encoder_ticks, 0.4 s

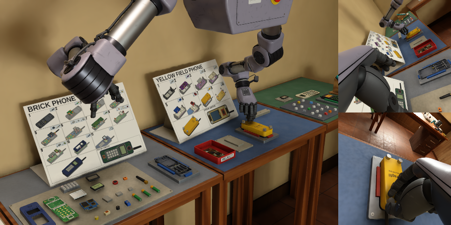R joints 15 19 53 29 -105 -166, 306 -433 57, 0 0 -100, -89 45 0, 11, tips 15 33 124, 22 59 125, 5 60 125, -11 40 66, -27 37 59. L joints -18 53 125 90 -68 -58, 320 281 289, 0 -17 -98, -18 97 -17, 96, tips 15 12 123, 26 -105 124, 5 -106 125, -16 -106 122, -40 -102 103. Torso joints 731. Base. Camera -832 924 767, 73 -58 -36, -63 -78 -3
2215,2266,2647,2373,851,158,11,15,33,124,22,59,125,5,60,125,-11,40,66,-27,37,59,1846,2655,3469,3068,1273,1386,96,15,12,123,26,-105,124,5,-106,125,-16,-106,122,-40,-102,103,731,0,0,2048

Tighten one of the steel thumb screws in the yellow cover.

2212,2275,2648,2407,857,199,8,15,32,124,21,58,125,5,53,125,-12,40,65,-27,37,59,1846,2655,3469,3068,1272,1386,96,15,12,123,26,-105,124,5,-106,125,-16,-106,122,-40,-102,103,731,0,0,2048
